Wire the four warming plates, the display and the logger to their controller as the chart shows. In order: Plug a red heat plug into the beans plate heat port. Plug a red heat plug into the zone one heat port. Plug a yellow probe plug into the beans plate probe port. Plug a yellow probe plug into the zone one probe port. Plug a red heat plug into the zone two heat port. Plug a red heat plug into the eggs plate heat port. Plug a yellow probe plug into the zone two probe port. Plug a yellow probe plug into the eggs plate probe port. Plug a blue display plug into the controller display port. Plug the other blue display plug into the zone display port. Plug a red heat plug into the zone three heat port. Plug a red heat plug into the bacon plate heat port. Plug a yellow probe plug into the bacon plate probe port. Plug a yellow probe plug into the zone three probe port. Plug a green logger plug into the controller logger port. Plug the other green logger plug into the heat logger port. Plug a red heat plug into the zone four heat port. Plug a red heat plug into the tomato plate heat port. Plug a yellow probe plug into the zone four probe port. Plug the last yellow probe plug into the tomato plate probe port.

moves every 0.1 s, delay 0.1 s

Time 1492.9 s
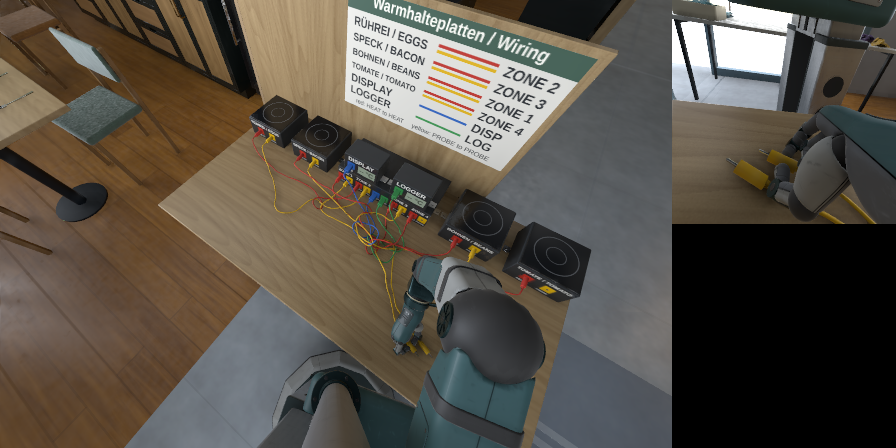C562 R549694256530585457418500443000t517536605i518558607m506544564e539576254 E608562

R500484500t502510496i502489495m500501498
R500491500t502506497i502492496
Rm500501499
Rt502507497m500500501
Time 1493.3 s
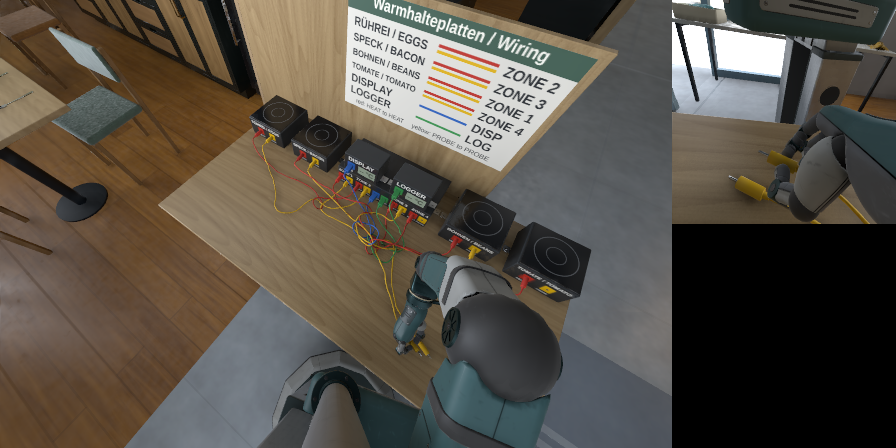C562 R549688256530585457418500443002t517535605i519559608m506545562e538571251 E608562

hold
R499497502500501498500
R497490507500504494500
R495481512500507489500
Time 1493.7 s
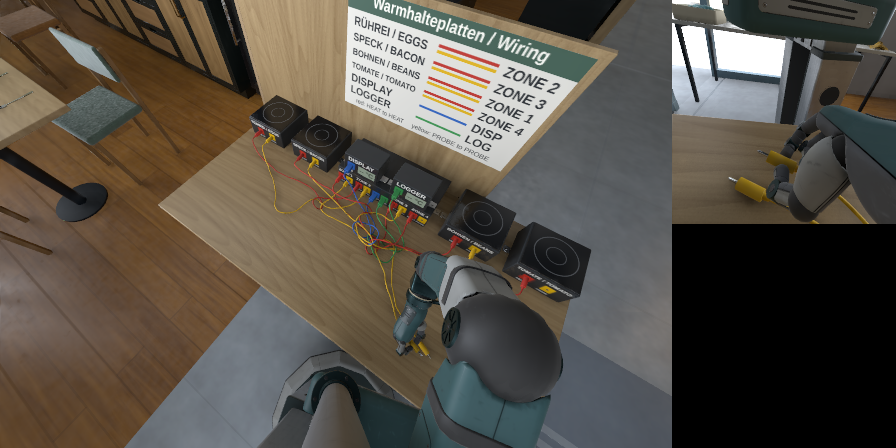C562 R549687256531584456417502444002t517535605i519559608m506545563e537570251 E608562

R494474516501510485500
R493470519501513482500
R493470521502517480500t502510495i501490494
R494474522502519479500t502512494i501488493
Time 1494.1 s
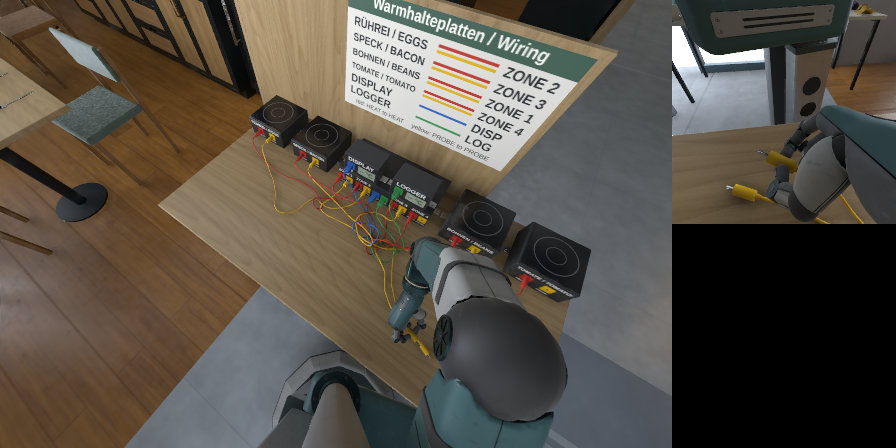C562 R546675264543576451412524460002t517535605i519559608m506545563e532562248 E608562

R497480522503522479500t502514493i502486492
R499485521503525479500t502515492i503485491
R500487521503526480500t503517491i504484490
R500488521504526481500
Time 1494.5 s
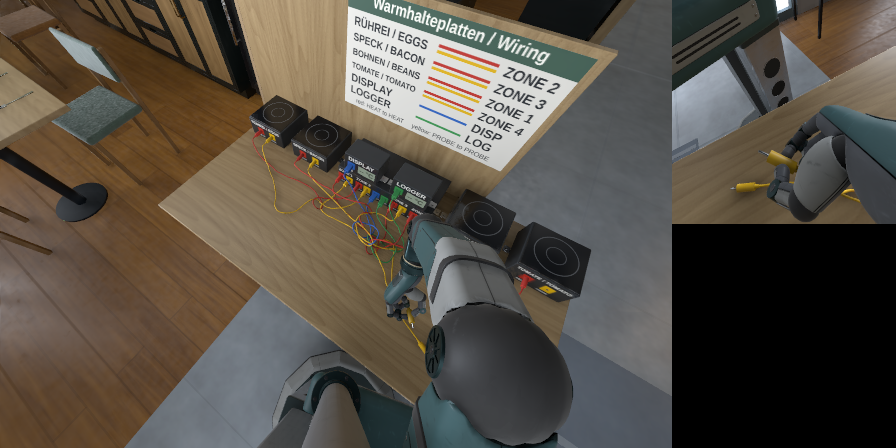C562 R545666273545563437416553492001t517536605i519558608m506545563e530560247 E608562

R501488520504527482500i503484490
R501487520504528483500t503516492
R501487520505528484500t503517491
R501487519505528485500
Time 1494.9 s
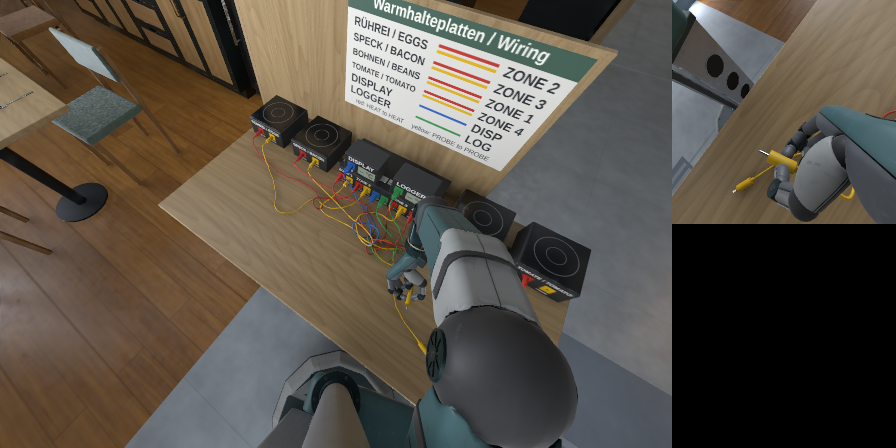C562 R545661281535557425434571524001t517536605i518558608m506545563e530559246 E608562

R501487519505529486500t503517490
R502488518505530487500
R503491515505530488500
R504493513506530489500
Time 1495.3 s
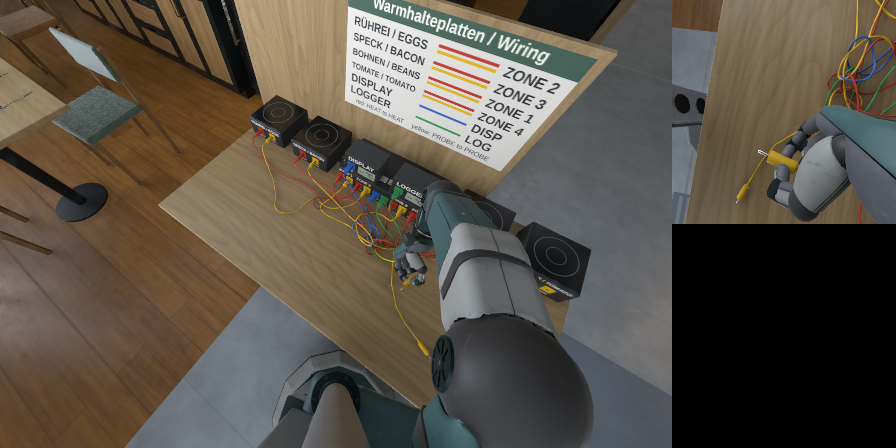C562 R544655289512557419468580551001t517536605i518558608m506545563e530557244 E608562

R505495511506530489500
R506498508505531490500
R506499507506531491500
R506499506506531492500
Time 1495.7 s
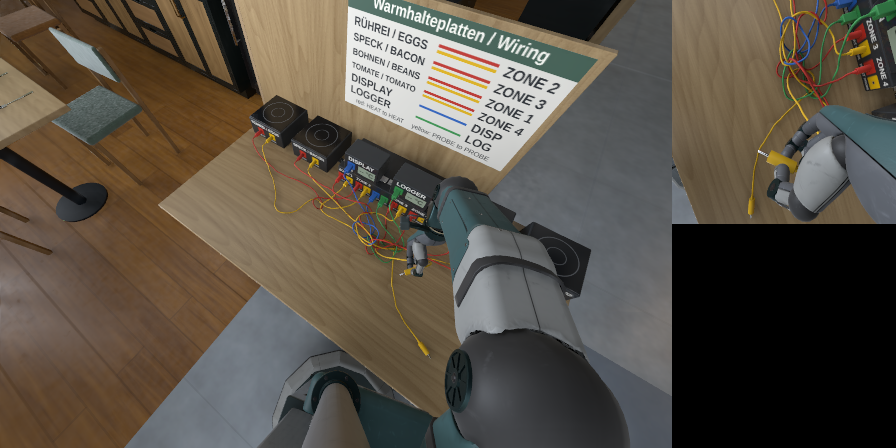C562 R545653294485564424509577563001t517536605i518558608m506545563e531554241 E608562

R506499506506531493500
R506500506507532493500
R506500505507532494500
R505499505507531495500
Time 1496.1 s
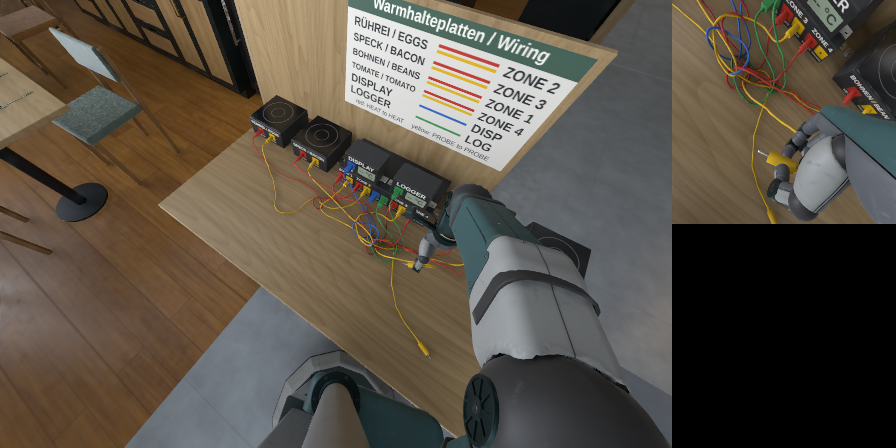C562 R548654298458574448551567554001t517536605i518558608m506545563e532549235 E608562

R505499505507531496500
R504500505508532497500
R504500505508532497500
R504499504508531498500
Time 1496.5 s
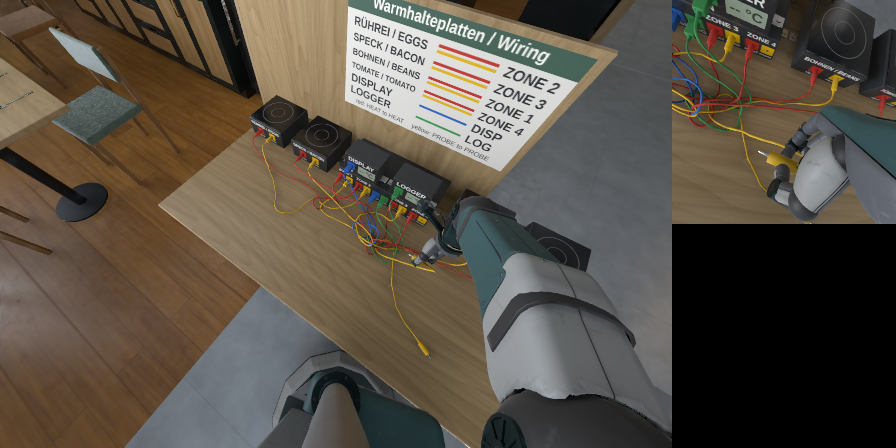C562 R549654302445581477573559533001t517536605i518558608m506545563e531546231 E608562

R505500504509531499500
R504500505510532500500
R504501505510532501500
R504502505510531502500
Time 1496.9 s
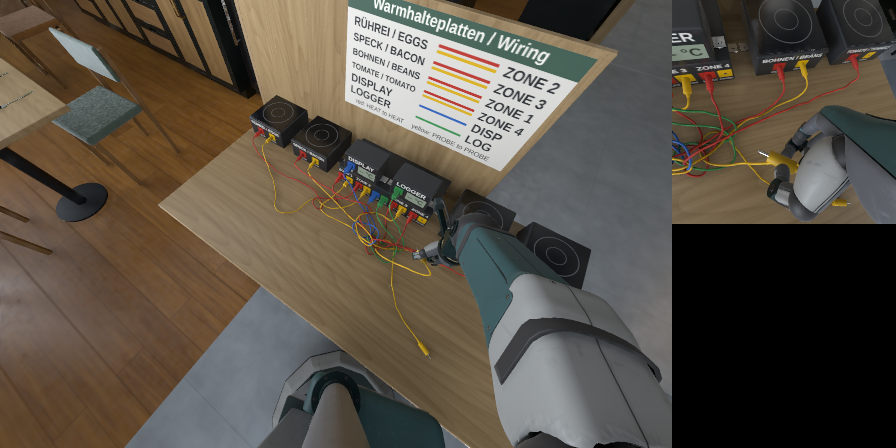C562 R551654306445581520583556499001t517536605i518558608m506545563e530542226 E608562

R505505508510531503500
R507509513510529504500
R510517520509525504500
R513525526508521504500
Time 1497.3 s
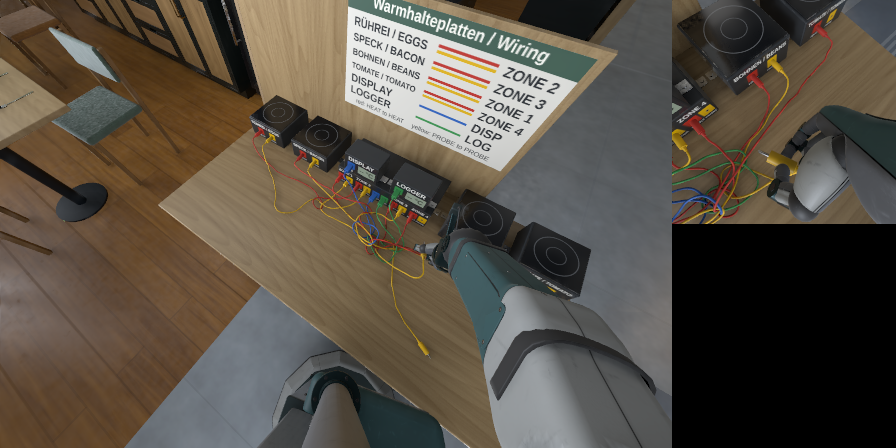C562 R554657312458573554573563472001t517536605i518558608m506545563e530544229 E608562

R514528529507517503500
R514528528506514503500
R512527527505511503500
R510527525504509502500
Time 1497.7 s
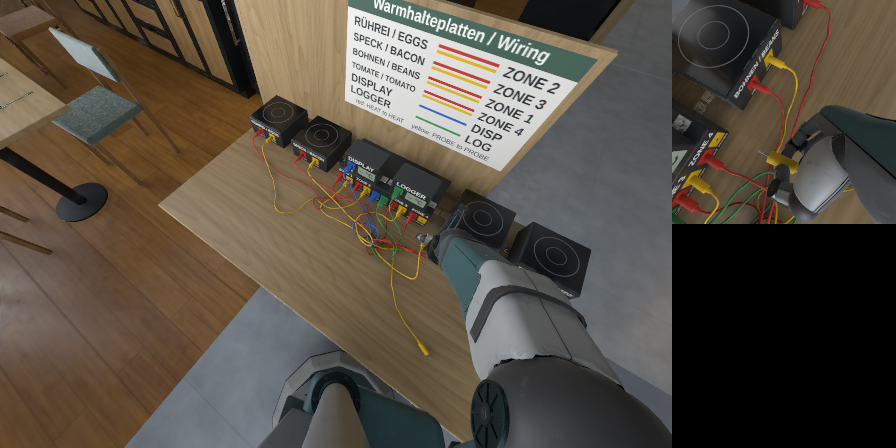C562 R560669325470565570560570462001t517536605i518558608m506545563e534555240 E608562

R505525522503506502500
R501523518502503501500
R499522516
R497521515501499500500
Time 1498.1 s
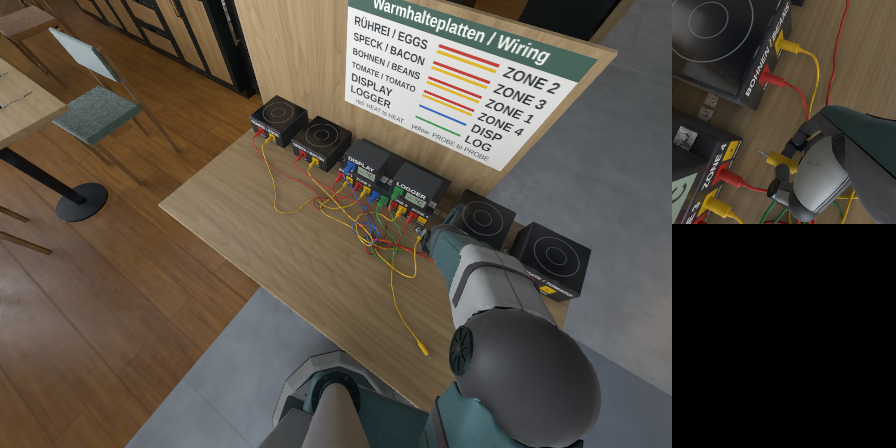C562 R562678334474562574556572460001t517536605i518558608m506545563e536563247 E608562

R496518512t502512493i502487493
R497514509t501508496i501491496m500500499
Rt501507496i499492496
Ri498492496
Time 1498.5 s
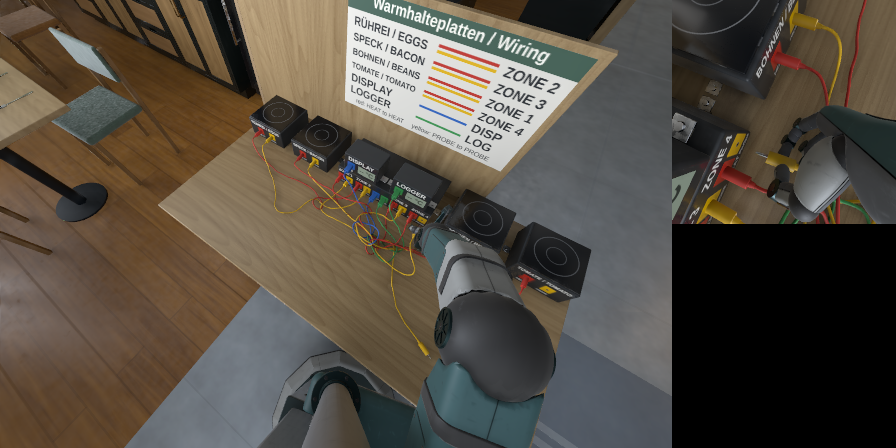C562 R561687340473561574556573461001t516536605i520558608m506545562e536571252 E608562

Rt502508496
R499500500
hold
R500500500
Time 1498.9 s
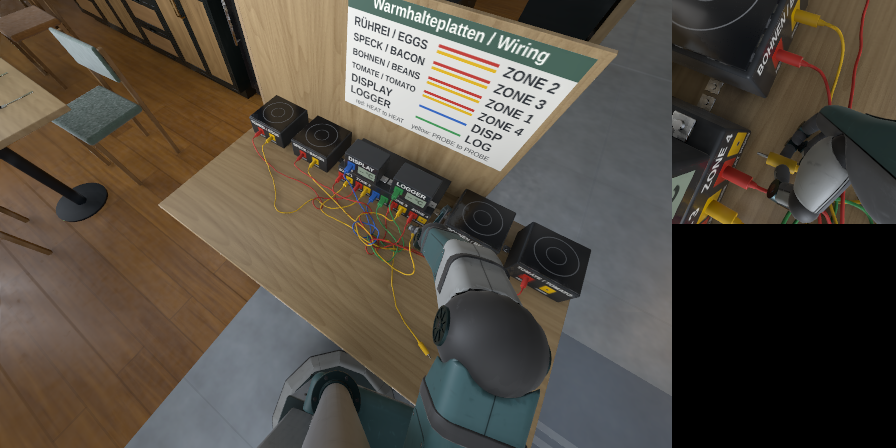C562 R560687340473561574556573461002t517535605i519558608m506545562e536571252 E608562

hold
R503501503501501500500
R506502509502504501500
R507502511503505501500
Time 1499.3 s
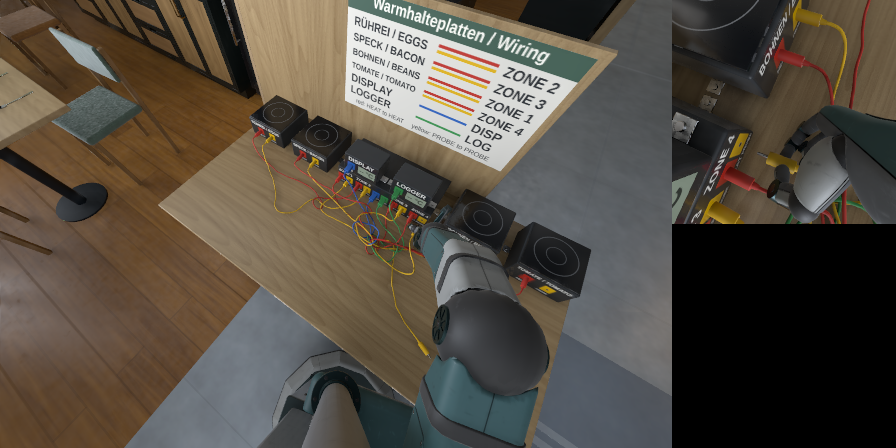C562 R562687342474560576554574460002t517535605i519558608m506545562e537573253 E608562

R507501509502504501500m500500501
R506500507
R505500506
R503500504
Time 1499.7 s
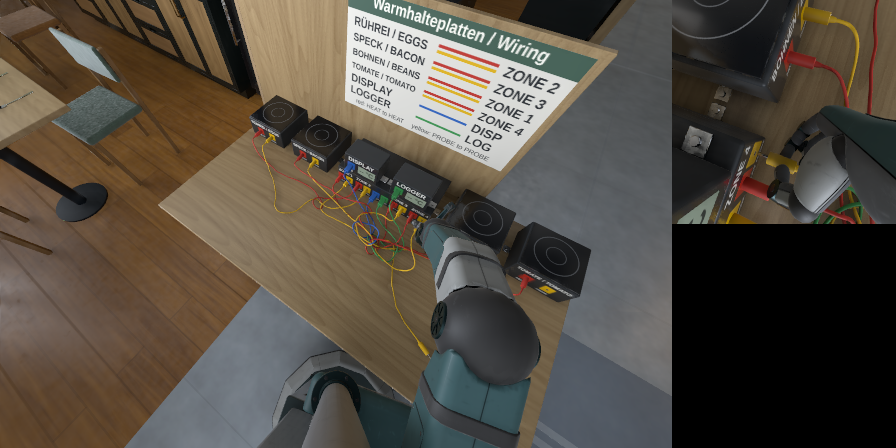C562 R564688345477558578552575459002t517535605i519558608m506545562e537575254 E608562

hold
hold
R501499501500501500500
R502499503499501501500
R502499504499501501500i501491495
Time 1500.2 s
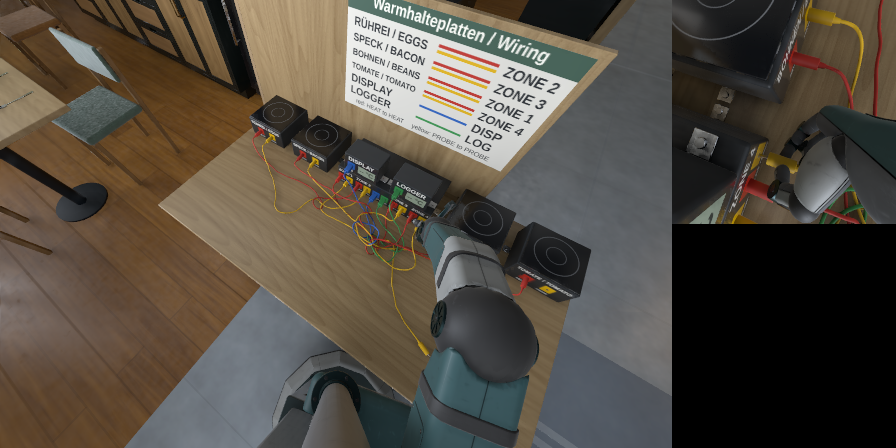C562 R565687346477558578552575459001t516535605i519558608m506545563e538576255 E608562

R502498505499502501500t503510495i501489494
R503498506t504512494i502488493
R503499506t504514493i503486492
R504499506t504516492i503485490
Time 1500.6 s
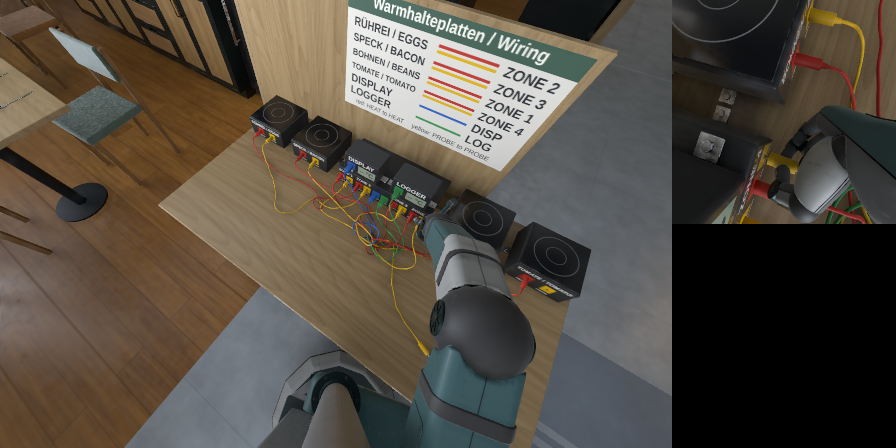C562 R565687348478559577550575457001t516535605i518558608m506545563e538577255 E608562

R504499507t504517491i503483489
R504499508
R504498509
hold
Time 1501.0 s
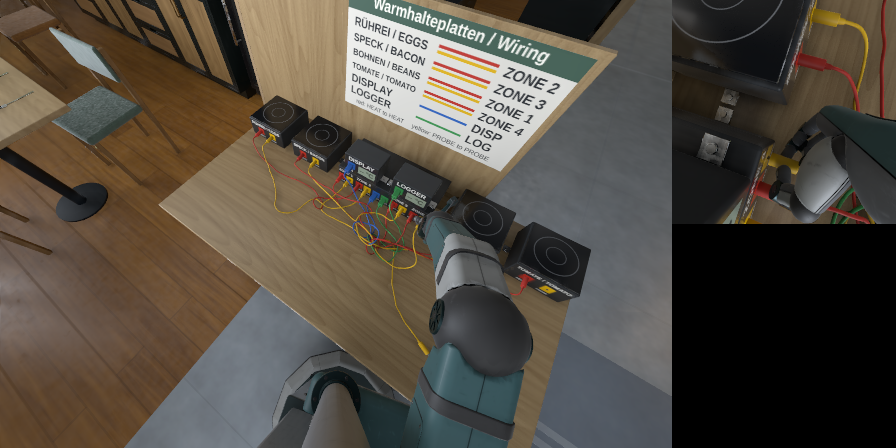C562 R567687349478559577550575457001t515536605i518558608m506545563e538579256 E608562

hold
R502499503
R501499501500499500500t504513494i503487493
Rt501505498i501495498
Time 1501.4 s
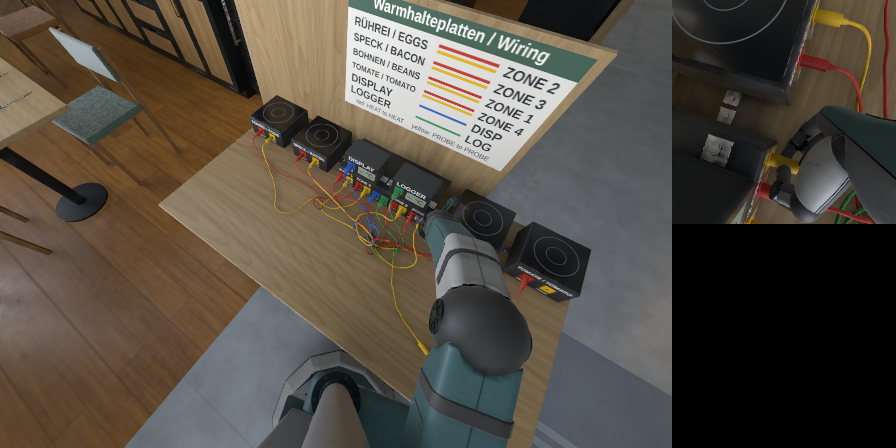C562 R567687349478559577550575457001t515536605i518558608m506545563e538579256 E608562

Rt500499500i500501500
R501499502500500500500t500497500i500503500
Rt500495500i499504500
Rt501493501i499506499m500499505
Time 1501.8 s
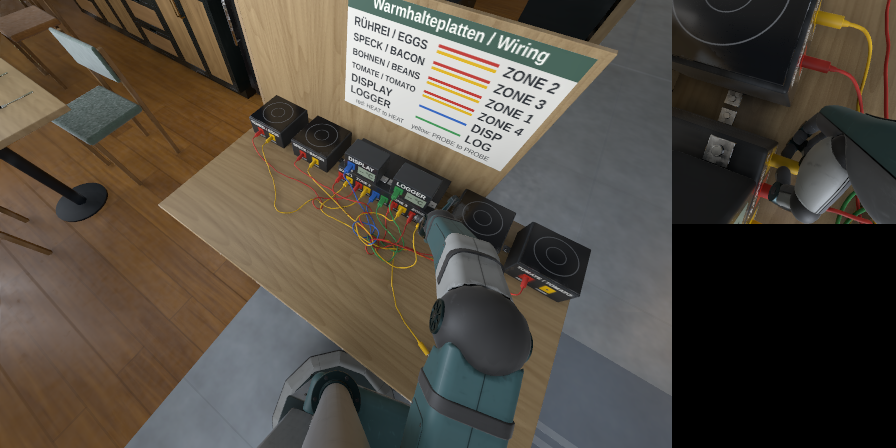C562 R567687349478559577550575457006t515533605i518562608m506545563e538579255 E608562

Ri499506499m500498507
R499500499t502497501i500503500m500498507
Rm500500506
Rm500500505
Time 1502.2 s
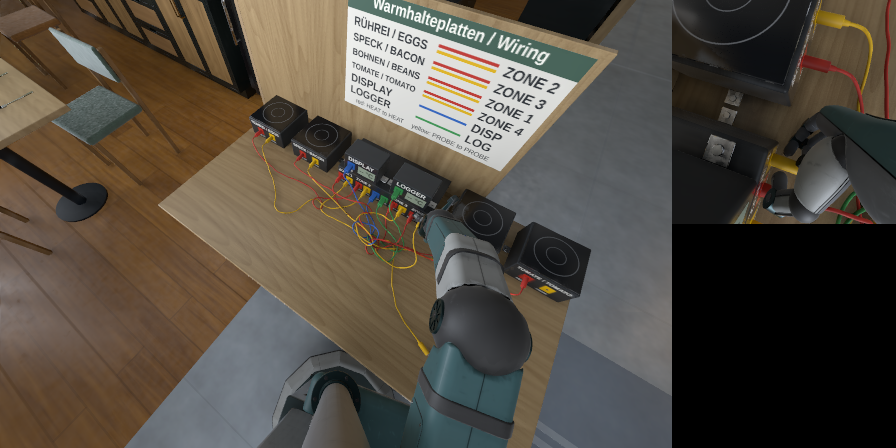C562 R567687349478560577550575457012t516528606i517567608m506543569e538579256 E608562

Rm500501504
Rm500501504
Rm500501504
R500500500m500501505
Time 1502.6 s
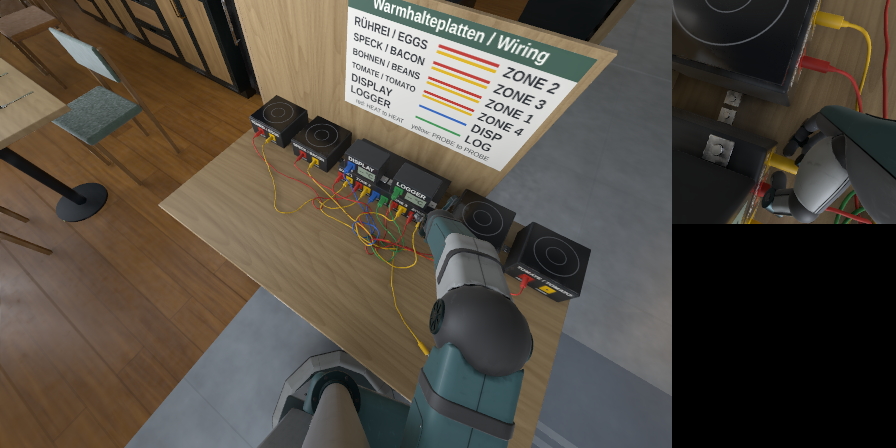C562 R567687349478560577550575457012t517528606i518566608m506543572e538579256 E608562

R502496495500501500500
R503491489
R502484484500501500500m500500499
R500479481
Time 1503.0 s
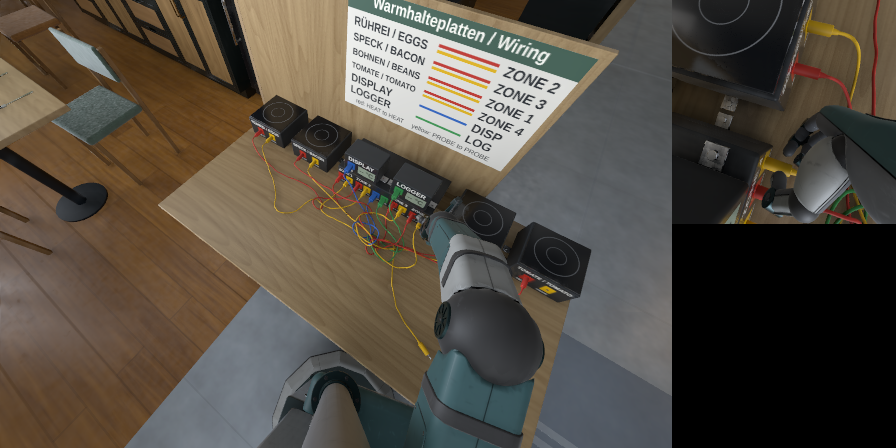C562 R567684346478560577550575456013t517528606i518566608m506544577e538575254 E608562

R496472479499497499500
R492468478497492498500m500500499
R493474480493482495500
R496483483490473493500
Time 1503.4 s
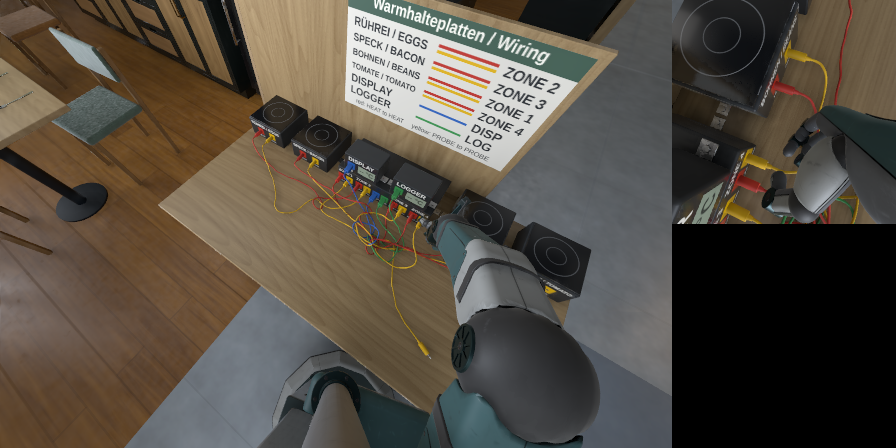C562 R565672336474563574556572459013t517528606i518566608m506544575e537563247 E608562

R498489484488470493500
R498490485488469494500
R498490485489469495500
R498491485490468496500
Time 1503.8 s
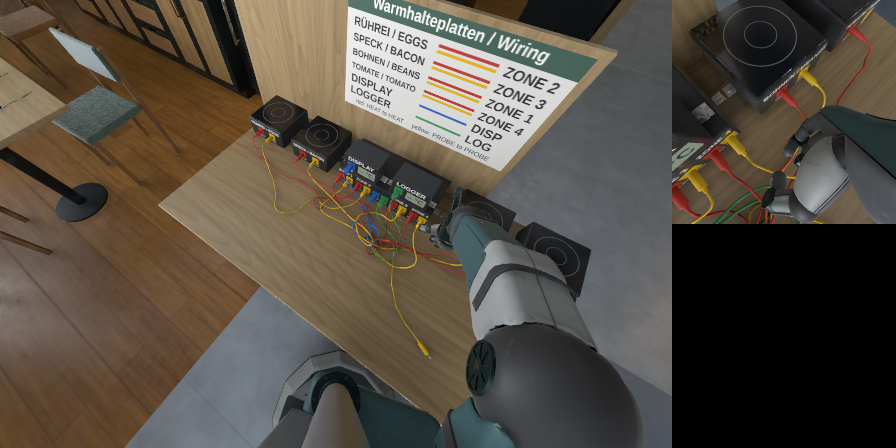C562 R564667328453576544577560479013t517528606i518566608m506544575e537558242 E608562

R498492486490468497500
R497494486491468498500
R497496486491468499500
R497497485491467500500
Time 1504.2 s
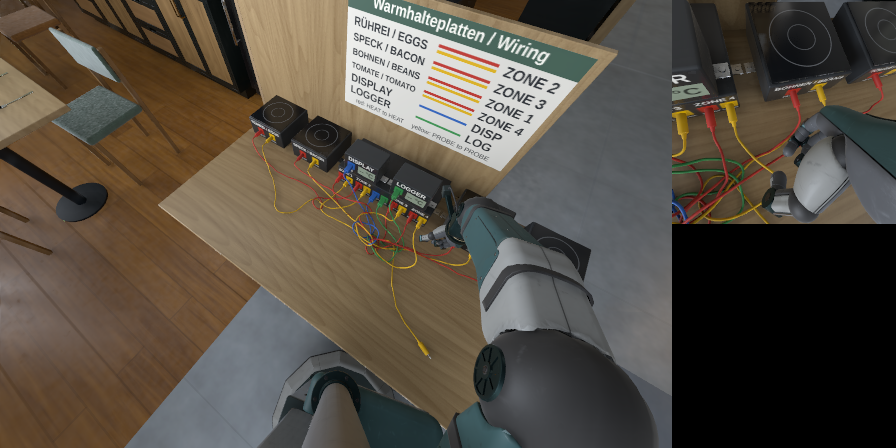C562 R562665320444583507583555510013t517528606i518566608m506544575e538557241 E608562

R497499486492467501500
R496500486493467501500
R496500486493467502500
R495500486493467503500
